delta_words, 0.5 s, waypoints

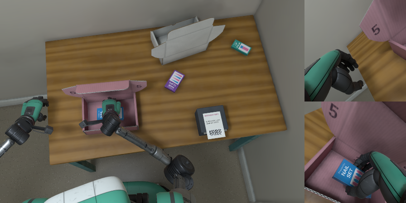R -195 1233 352, -9 100 -2, -9 1 100, 53, tips 15 11 124, 21 80 126, 4 79 125, -13 80 122, -28 77 109. L -457 1189 352, 1 98 18, -3 18 -98, 35, tips 15 -22 125, 21 -72 125, 4 -72 126, -13 -72 122, -27 -74 109. Base. Camera 2111, 0 95 31, 100 0 0

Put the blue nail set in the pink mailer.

R left 2 down 38 away 5 tipaway 0 close 15t500511499i500493499m500496499r500499500l500500500 L right 0 open 1t500500500m500499500r500500500l500500500 B500500500
